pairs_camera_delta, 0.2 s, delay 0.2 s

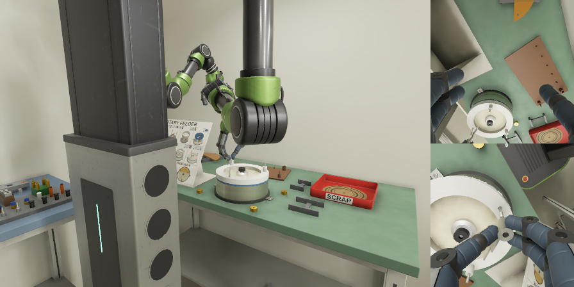R 55 44 941, -6 97 22, -90 4 -43, 6, tips 0 -11 145, 12 12 146, -12 12 147. L -1 -209 1284, 1 98 20, 92 -9 38, 88, tips 0 53 146, 12 -52 147, -12 -52 147. Base. Camera 409, -1 -98 -20

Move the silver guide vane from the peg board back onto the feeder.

R: position x=+2 y=+18 z=+4 rotation rx=+1.8 ry=-4.2 rz=+0.8 grip=-6 thumb thumb_x=+0 thumb_y=+8 thumb_z=-3 index index_x=+0 index_y=-5 index_z=-2 middle middle_x=+0 middle_y=-10 middle_z=-4 | L: position x=+0 y=+0 z=+0 grip=+1 thumb thumb_x=+0 thumb_y=+0 thumb_z=+0 index index_x=+0 index_y=+0 index_z=+0 middle middle_x=+0 middle_y=+0 middle_z=+0 | base forward=+0 left=+0 turn_left=+0.0
